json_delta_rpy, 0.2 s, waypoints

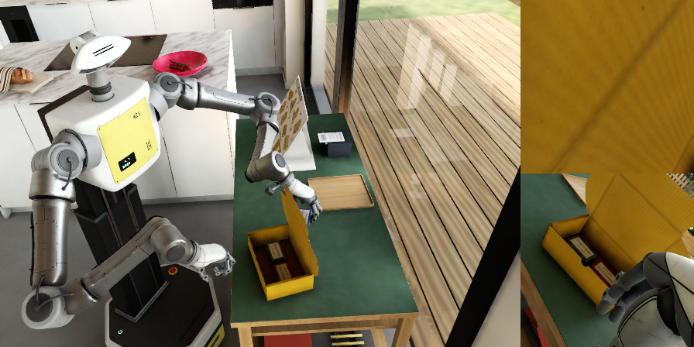R 528 -170 988, 0 0 -100, 50 86 0, 35, tips 14 25 134, 25 76 136, 6 76 135, -11 43 71. L 646 205 941, 1 -1 -100, -96 -29 -1, 43, tips 14 -20 134, 26 -80 135, 7 -80 135, -11 -47 60. Base. Camera 1064 -772 1967, -40 68 -61, 88 48 -5

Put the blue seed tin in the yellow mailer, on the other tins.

{"right": {"position": {"x": 0.0, "y": -0.3, "z": -0.1}, "rotation": {"roll": 0.1, "pitch": 0.0, "yaw": 0.0}, "thumb": {"thumb_x": 0.4, "thumb_y": 0.0, "thumb_z": -0.5}, "index": {"index_x": 0.0, "index_y": 0.9, "index_z": 0.1}, "ring": {"ring_x": 0.0, "ring_y": -0.2, "ring_z": -0.6}}, "left": {"position": {"x": -14.0, "y": -46.9, "z": 2.0}, "rotation": {"roll": 0.6, "pitch": 0.5, "yaw": 9.5}, "grip": 0.27, "thumb": {"thumb_x": 3.0, "thumb_y": -32.0, "thumb_z": -9.0}, "index": {"index_x": -1.3, "index_y": 14.9, "index_z": -3.7}, "middle": {"middle_x": -0.8, "middle_y": 16.0, "middle_z": -5.0}, "ring": {"ring_x": 0.0, "ring_y": 0.7, "ring_z": 0.4}}}
